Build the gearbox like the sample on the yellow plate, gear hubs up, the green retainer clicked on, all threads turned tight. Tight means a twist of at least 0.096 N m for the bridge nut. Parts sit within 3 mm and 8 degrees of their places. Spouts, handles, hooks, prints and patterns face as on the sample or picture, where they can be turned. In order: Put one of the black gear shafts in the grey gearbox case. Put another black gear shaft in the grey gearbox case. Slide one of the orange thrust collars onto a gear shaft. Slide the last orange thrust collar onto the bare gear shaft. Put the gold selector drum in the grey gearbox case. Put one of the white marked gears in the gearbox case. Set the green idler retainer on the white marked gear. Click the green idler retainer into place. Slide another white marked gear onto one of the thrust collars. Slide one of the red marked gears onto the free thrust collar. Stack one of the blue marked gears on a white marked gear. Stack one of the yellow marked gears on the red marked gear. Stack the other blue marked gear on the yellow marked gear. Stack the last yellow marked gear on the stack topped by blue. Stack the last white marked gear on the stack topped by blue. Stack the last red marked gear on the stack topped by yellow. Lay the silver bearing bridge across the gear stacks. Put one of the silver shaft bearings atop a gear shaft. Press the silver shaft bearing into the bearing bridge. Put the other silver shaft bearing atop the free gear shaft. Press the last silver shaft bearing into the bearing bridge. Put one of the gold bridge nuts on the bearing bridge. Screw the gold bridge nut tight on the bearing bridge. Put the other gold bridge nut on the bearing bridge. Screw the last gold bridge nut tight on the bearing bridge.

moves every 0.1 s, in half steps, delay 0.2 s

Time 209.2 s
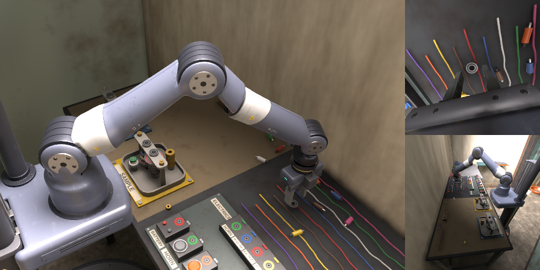C541 R568724438499600501584500554041e501615430

R497526499
R497532499
R497528499
R497516499
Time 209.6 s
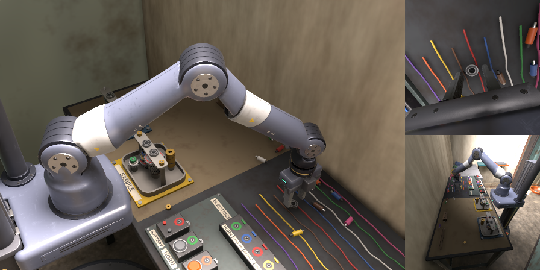C541 R568729438500600500584500554041e503617431

R497504499
hold
R497498499500500500460
hold
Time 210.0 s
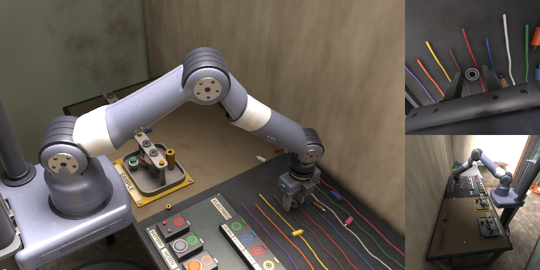C541 R568731438500600500584500554041e504619431

hold
hold
hold
hold
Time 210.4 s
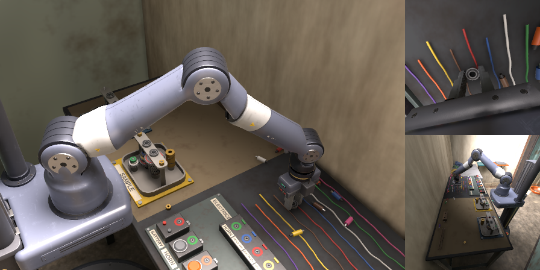C541 R568731438500600500584500554026e504618431

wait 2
R499486498
R497470499
R489448506
R479436511
R466446521
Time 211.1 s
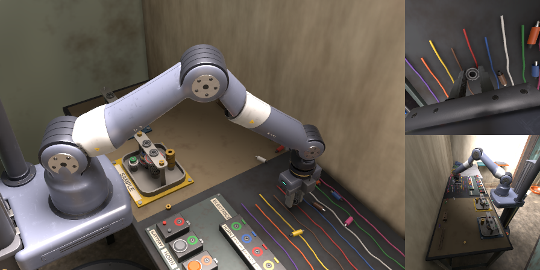C541 R568727438500600500584500554026e503617430

R453466527
R436476537
R423478546
R412480552
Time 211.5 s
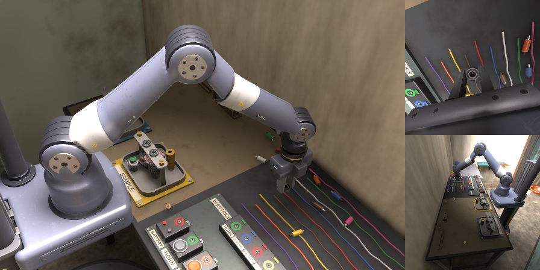C541 R559717443500600500584500554026e496607432

R409482554
R406482557
R406484557
R404484558
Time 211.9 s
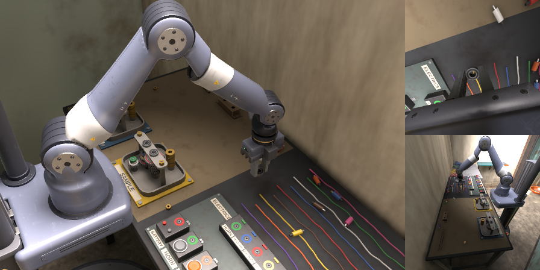C541 R538713456501600500584500554026e482594439

R403484557
R405484556
R408484557
R406484557
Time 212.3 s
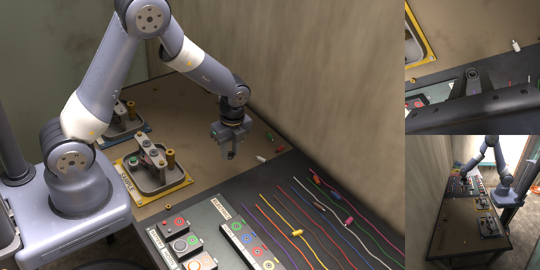C541 R517710469501600500584500554026e469587445

R407484555
R407484555
R406484557
R406486557
